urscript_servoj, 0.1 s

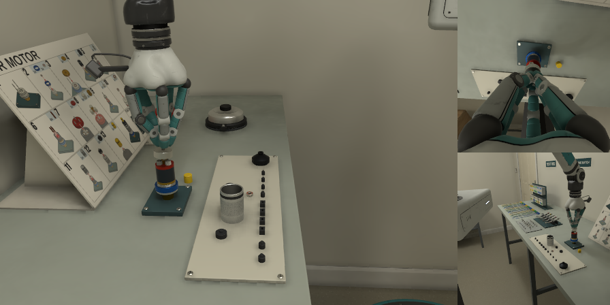R joints -38 54 83 0 43 155, 546 378 980, 0 0 -100, -46 -89 0, 0, tips 0 -8 148, 7 -2 151, 3 6 150, -6 7 151, -9 -3 151. Torso joints 861. Camera 161 889 1212, 42 -82 -39, -90 -44 -3
servoj([-0.6593, 0.9488, 1.4420, 0.0002, 0.7526, 2.7037])
rq_move(255)
set_thumb([0.000, -0.008, 0.148])
set_index([0.007, -0.002, 0.151])
set_middle([0.003, 0.006, 0.150])
set_ring([-0.006, 0.007, 0.151])
set_little([-0.009, -0.003, 0.151])
set_torso([0.861])

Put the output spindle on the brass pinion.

servoj([-0.6588, 0.9541, 1.4402, 0.0017, 0.7457, 2.7021])
rq_move(247)
set_thumb([0.000, 0.005, 0.141])
set_index([-0.011, 0.004, 0.141])
set_middle([-0.008, -0.011, 0.140])
set_ring([0.007, -0.010, 0.139])
set_little([0.011, 0.005, 0.139])
